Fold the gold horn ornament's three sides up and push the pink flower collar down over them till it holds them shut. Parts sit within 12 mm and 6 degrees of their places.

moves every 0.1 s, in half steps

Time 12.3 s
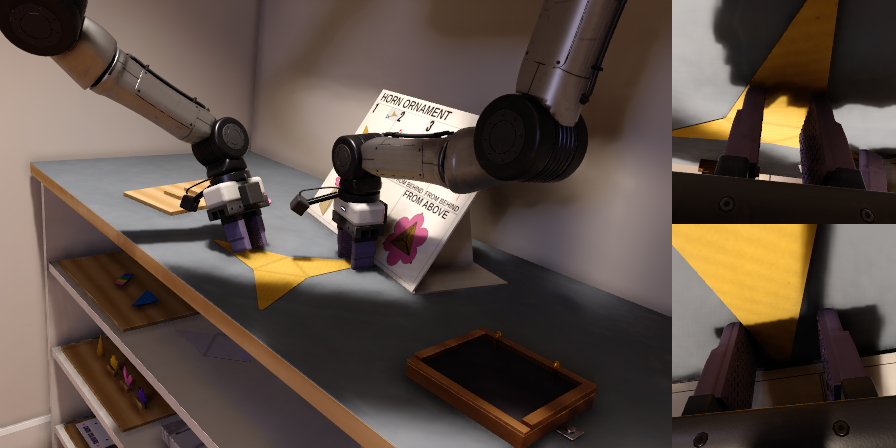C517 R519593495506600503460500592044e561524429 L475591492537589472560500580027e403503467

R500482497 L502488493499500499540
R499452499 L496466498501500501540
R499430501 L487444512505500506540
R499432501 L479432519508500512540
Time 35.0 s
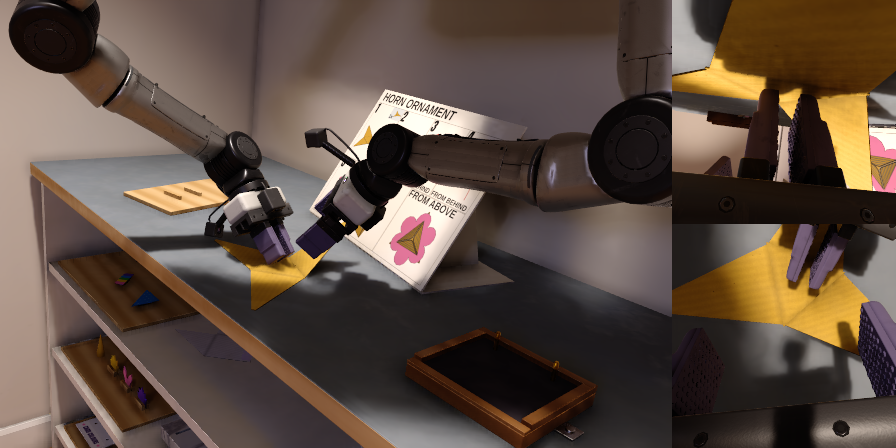C517 R501573469440573534527478594094e581520395 L489590481553573458562500578007e409508464

R519504494495550548500
R519502494495546548500 L500500500500500500497
R519502497495538542500
R513500496496526534500
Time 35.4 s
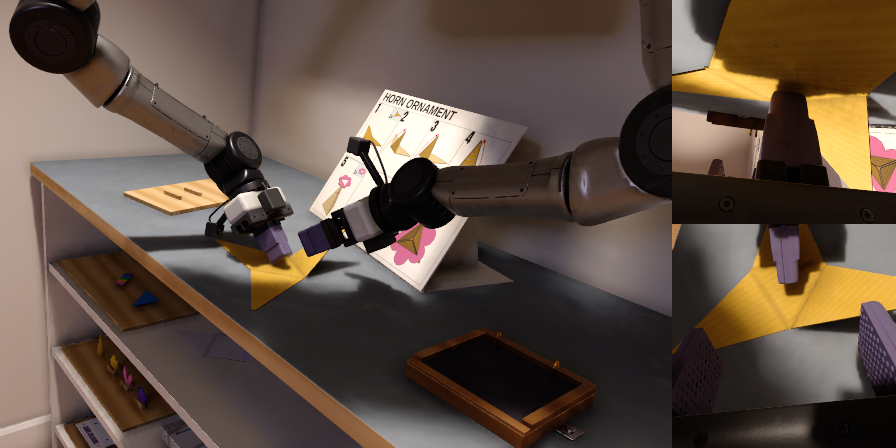C517 R505573468433555550557494582094e584516387 L489590481553573458562500578000e409508464

R507500499496514520500
hold
hold
hold
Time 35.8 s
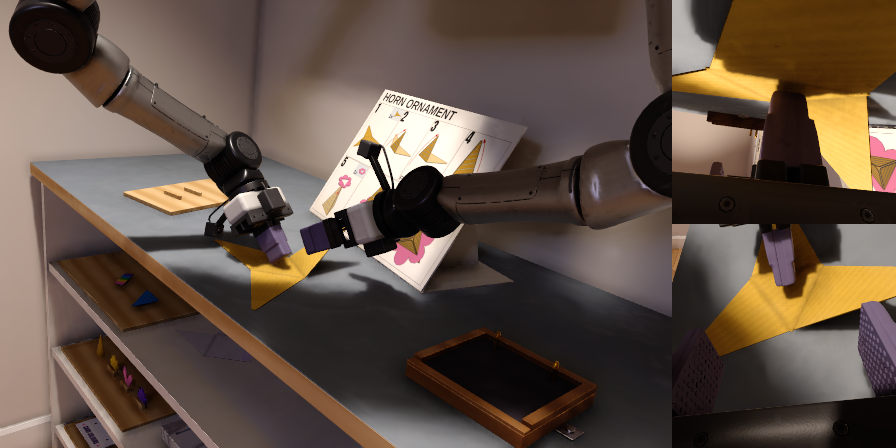C517 R505573467432550553562501578094e587516387 L489590481553573458562500578000e409508464

hold
R499488501501500499497 L500492500500500500526
R497472500501500499496 L499482501
R497454497500498497500 L491480505503500503500
